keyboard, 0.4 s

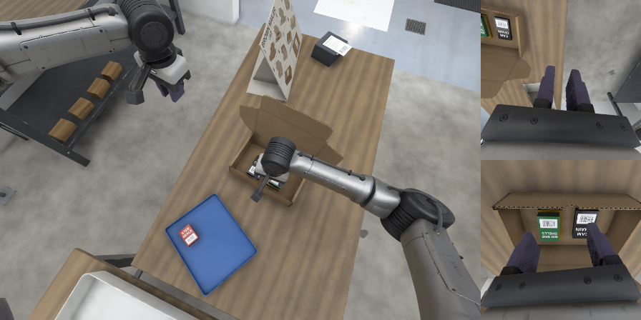R 95 676 218, 0 100 0, -94 0 35, 69. L -164 424 354, -3 100 0, -85 -3 52, 20. Base. Head 3 68. Camera 1618, 0 93 38, 100 0 0

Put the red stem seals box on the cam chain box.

R> a97 f16 s62 q21
